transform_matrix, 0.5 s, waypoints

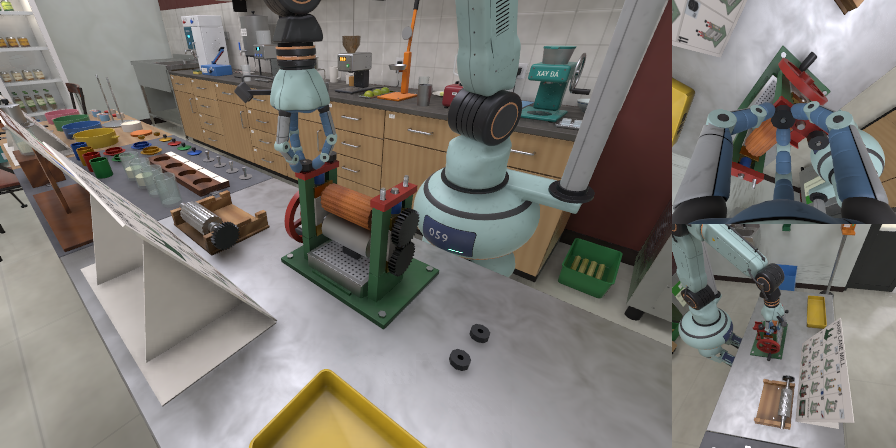R 402 -134 227, 0 1 -100, -98 -18 0, 23, tips 0 -20 146, 15 9 146, -18 9 146. Base. Camera 751 278 424, -61 -59 -52, -69 72 -1
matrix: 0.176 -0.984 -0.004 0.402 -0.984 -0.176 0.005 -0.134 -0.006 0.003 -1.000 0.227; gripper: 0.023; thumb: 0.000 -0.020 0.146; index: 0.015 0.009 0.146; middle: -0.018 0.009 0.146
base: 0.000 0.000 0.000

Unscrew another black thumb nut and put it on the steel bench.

matrix: 0.972 -0.236 -0.004 0.403 -0.236 -0.972 0.007 -0.134 -0.005 -0.006 -1.000 0.228; gripper: 0.008; thumb: 0.000 -0.007 0.140; index: -0.001 -0.001 0.136; middle: 0.001 0.001 0.136
base: 0.000 0.001 0.001
